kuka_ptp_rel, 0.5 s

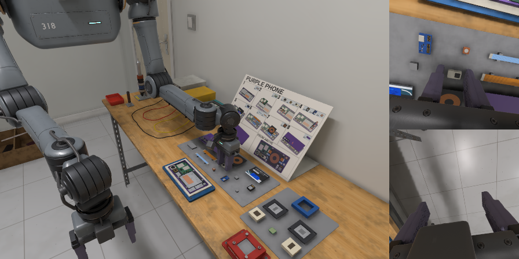R joints 33 -8 -12 57 -1 -91 15, 598 -103 99, 0 0 -100, 0 -100 0, 94. L joints 9 0 9 80 54 -89 29, 440 363 25, 0 0 -100, -100 -3 0, 35. Torso joints 517. Base. Camera 973 -103 603, -73 45 -52, 53 85 -1

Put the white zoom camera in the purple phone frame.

L: PTP_REL {A1 -0.19, A2 0.39, A3 -0.60, A4 0.49, A5 0.35, A6 -0.62, A7 0.17}
L: GRIP(18.4)
